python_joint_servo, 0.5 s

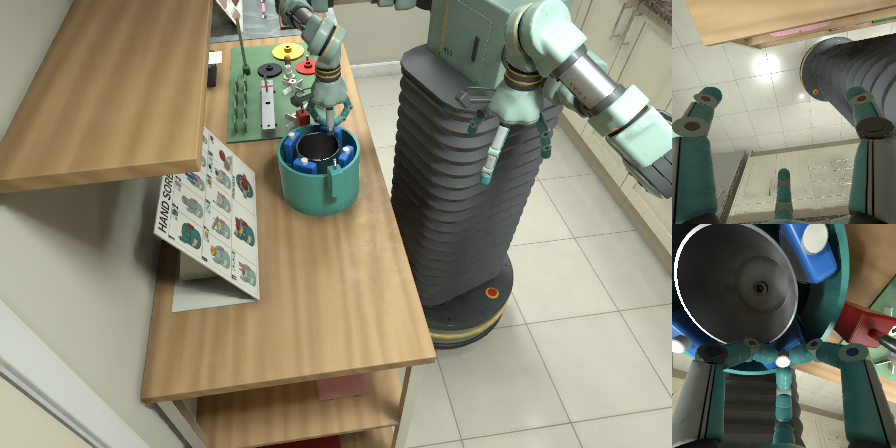R joints 90 26 -87 114 -127 115 -15, 425 -75 1021, -1 -1 -100, -43 -90 2, 15, tips 0 -17 132, 13 8 131, -13 7 132. L joints 101 74 -58 133 -127 161 -92, 276 347 1188, 0 0 -100, 1 -100 0, 142, tips 0 82 147, 71 -41 147, -71 -41 147. Torso joints 419. Base. Camera 858 827 1780, -29 -60 -75, -89 46 -3
right.servo_j([1.567, 0.453, -1.513, 1.987, -2.214, 2.006, -0.261])
right.gripper.move(0.015)
right.move_thumb(0.000, -0.017, 0.132)
right.move_index(0.013, 0.008, 0.131)
right.move_middle(-0.013, 0.007, 0.132)
left.servo_j([1.759, 1.283, -1.006, 2.320, -2.218, 2.808, -1.607])
left.gripper.move(0.142)
left.move_thumb(0.000, 0.082, 0.147)
left.move_index(0.071, -0.041, 0.147)
left.move_middle(-0.071, -0.041, 0.147)
torso.move(0.419)
base.move(0.000, 0.000, 0.000)

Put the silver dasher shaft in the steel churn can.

right.servo_j([1.612, 0.492, -1.483, 2.028, -2.182, 2.028, -0.267])
right.gripper.move(0.028)
right.move_thumb(0.000, -0.022, 0.132)
right.move_index(0.019, 0.011, 0.132)
right.move_middle(-0.019, 0.012, 0.133)
left.servo_j([1.761, 1.283, -1.006, 2.322, -2.218, 2.809, -1.606])
